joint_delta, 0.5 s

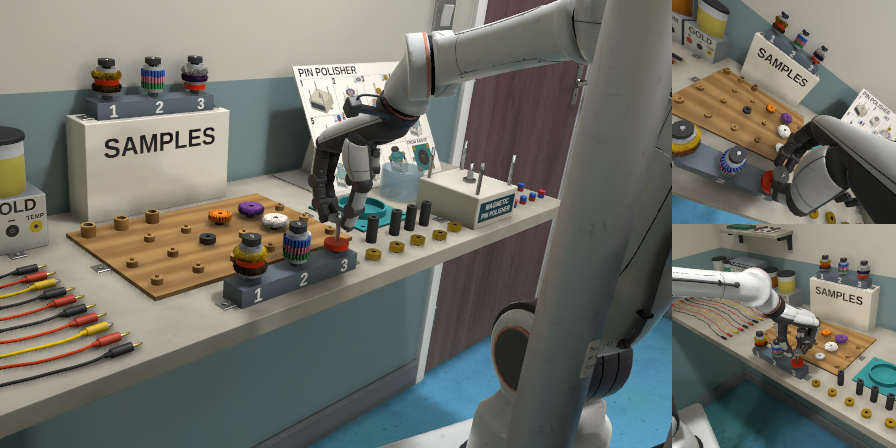R joints 2 -21 129 -2 42 -25, 501 27 88, -1 0 -100, 99 11 -1, 24, tips 21 45 176, 34 89 178, 9 90 177, -14 61 79, -31 59 72. Torso joints 394. Base. Camera -360 558 463, 80 -49 -36, -49 -87 10

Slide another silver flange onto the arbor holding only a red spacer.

R500504515511478501485t502521493i498489497m499489496r500500500l501500500
